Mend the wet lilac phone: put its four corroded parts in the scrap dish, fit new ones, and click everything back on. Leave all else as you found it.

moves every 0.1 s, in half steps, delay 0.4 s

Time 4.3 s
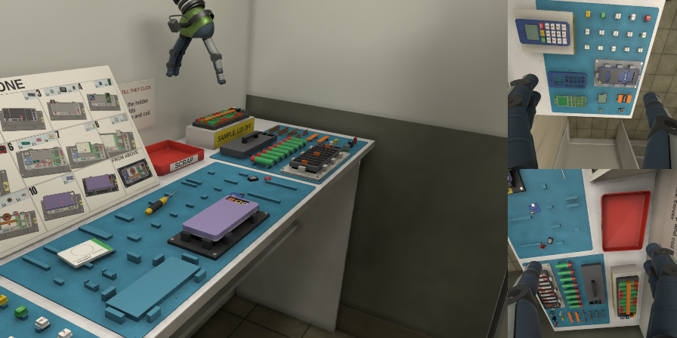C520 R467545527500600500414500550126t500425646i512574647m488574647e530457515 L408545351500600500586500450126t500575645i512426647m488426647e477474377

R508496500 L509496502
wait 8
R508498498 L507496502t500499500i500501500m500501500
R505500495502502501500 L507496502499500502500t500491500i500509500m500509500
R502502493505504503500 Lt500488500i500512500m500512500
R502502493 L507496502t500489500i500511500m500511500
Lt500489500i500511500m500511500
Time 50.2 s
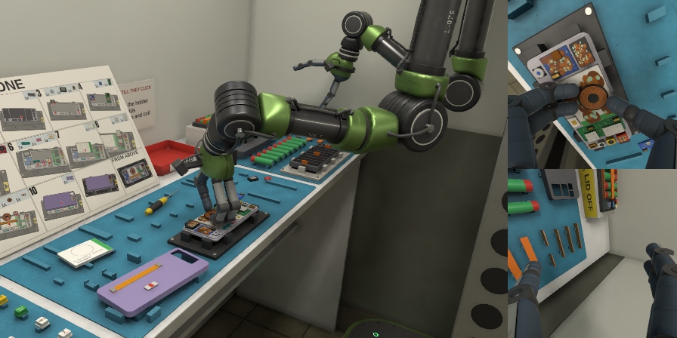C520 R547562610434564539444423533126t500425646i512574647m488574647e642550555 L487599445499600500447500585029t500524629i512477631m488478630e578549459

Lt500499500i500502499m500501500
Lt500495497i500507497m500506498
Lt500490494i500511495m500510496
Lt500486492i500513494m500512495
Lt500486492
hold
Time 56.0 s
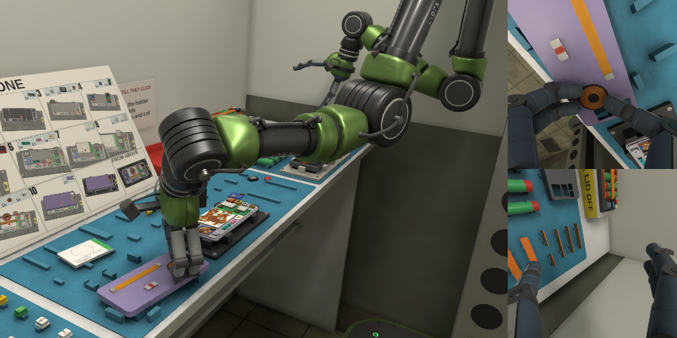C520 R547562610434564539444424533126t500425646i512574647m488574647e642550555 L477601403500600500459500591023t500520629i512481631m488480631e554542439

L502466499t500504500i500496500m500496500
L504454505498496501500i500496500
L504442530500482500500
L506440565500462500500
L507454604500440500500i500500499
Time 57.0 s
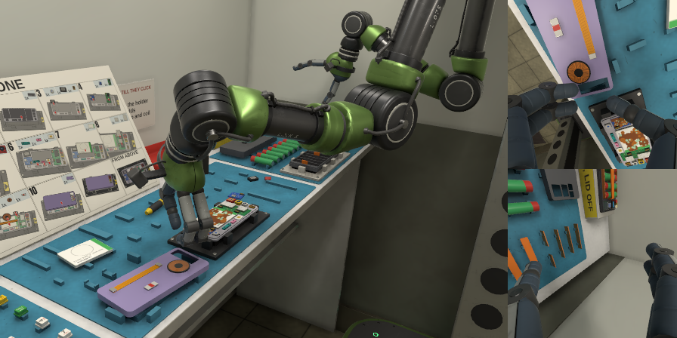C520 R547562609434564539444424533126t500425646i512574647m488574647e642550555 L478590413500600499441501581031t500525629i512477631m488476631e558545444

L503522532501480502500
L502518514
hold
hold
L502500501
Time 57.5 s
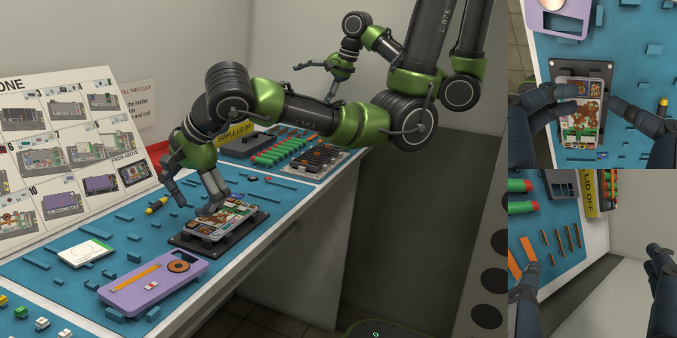C520 R547562610434564539444424533126t500425646i512574647m488574647e642550555 L479591434501600499413501549031t500525629i512477630m488476631e572549457

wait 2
L502502499t500495500i500505500m500506499
L502506499
L502508499t500495500i500505500m500505500
L502510499t500495500i500505500m500505500
L502510499t500499500i500501500m500501500
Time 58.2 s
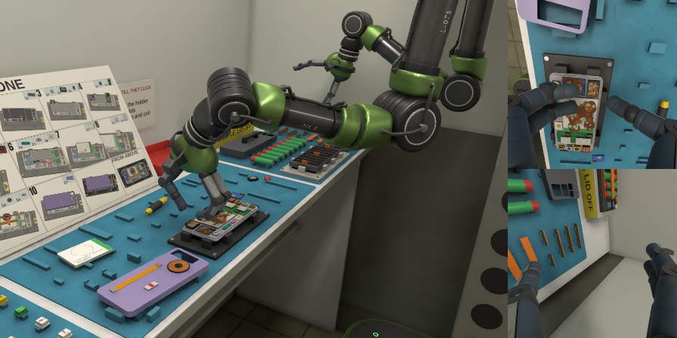C520 R547562610434564539444424533126t500425646i512574647m488574647e642550555 L479593435500600500412500547031t500525629i512477630m488476631e574549458

L502510499t500497499i500502499m500502499
L502510499502498501500t500498500i500502500m500502500
L502512499t500498500i500501500
L502516499t500497498i500503499m500503499
L502520499500500500500t500499500i500501500m500501500
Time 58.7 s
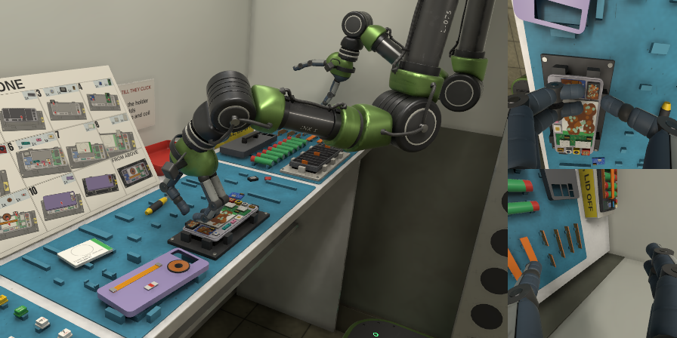C520 R547562610434564539444424533126t500425646i512574647m488574647e642550555 L478595435500600500412500547018t500518629i512483630m488483631e574549458

L502516499t500498499i500502499m500502499
L502510499t500501501i500500501m500500501
Lt500501501
hold
hold
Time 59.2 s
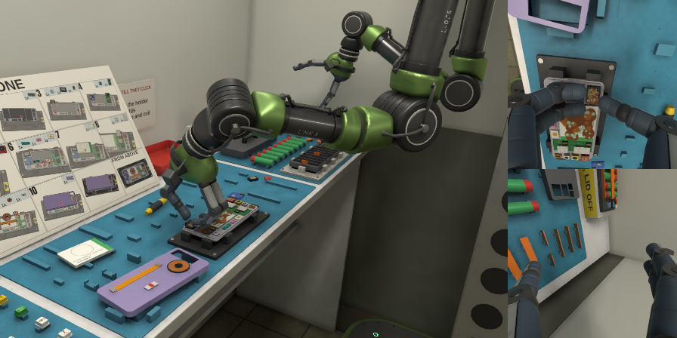C520 R547562610434564539444424533126t500425646i512574647m488574647e642550555 L478598435500600501411499546012t500515628i512486630m488486630e574549458

hold
hold
L502500499
hold
hold
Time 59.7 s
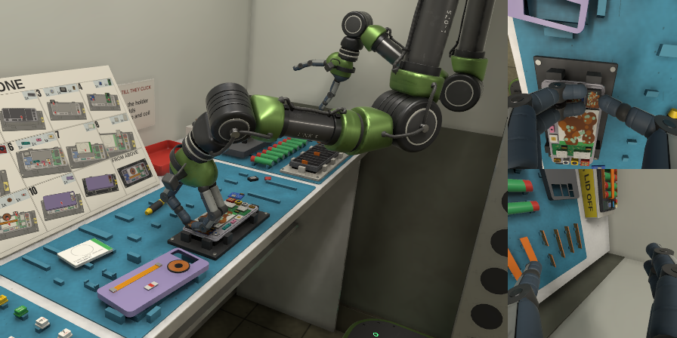C520 R547562610434564539444424533126t500425646i512574647m488574647e642550555 L478599435500600500412500547013t500515629i512486630m488486631e574549458

Lt500498501i500502501m500503500
Lt500495501i500505501m500505500
Lt500495500i500505500m500505500
L502500499t500499499i500500499m500501499
Lt500499498i500501498m500502498
Lt500496497i500503497m500503497
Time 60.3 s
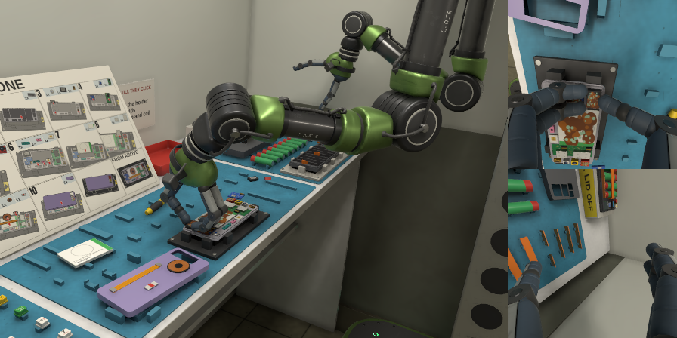C520 R547562610434564539444424533126t500425646i512574647m488574647e642550555 L478599435500600500412500547012t500515629i512486630m488486631e574549458

hold
L502496499i500504498m500504498
L502488499
L502472499
L501452504t500495497
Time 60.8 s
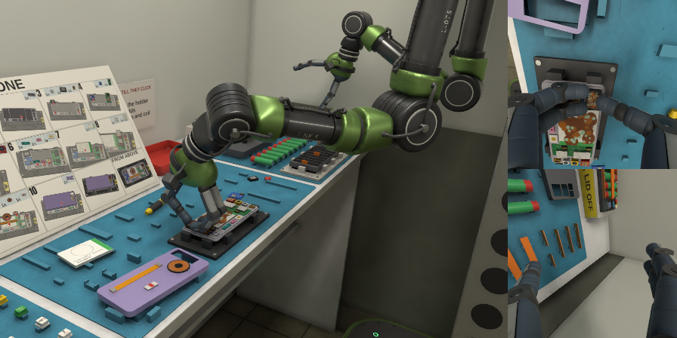C520 R547562610434564539444424533126t500425646i512574647m488574647e642550555 L478599435500600500412500547008t500513629i512488630m488488631e574549458

L493444533500504500500
L481446574500506500500
L468460615500510500500
L461476642500512500500
L457488656500514500500
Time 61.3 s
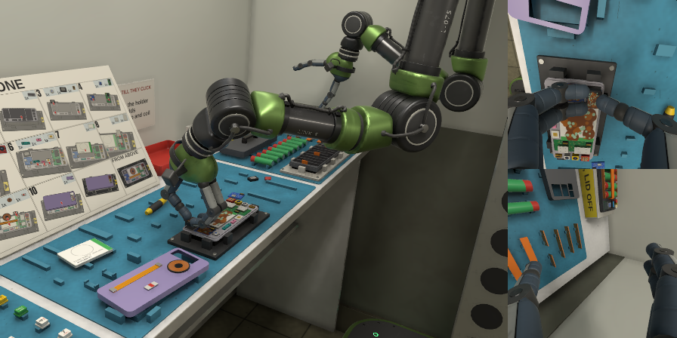C520 R547562610434564539444424533126t500425646i512574647m488574647e642550555 L478596435500600500412500547008t500513629i512488630m488488630e574549458

L456494662500514500500
L455496664502514501500
L456498666502514501500
L455498664502514501500
L456498666501514502500
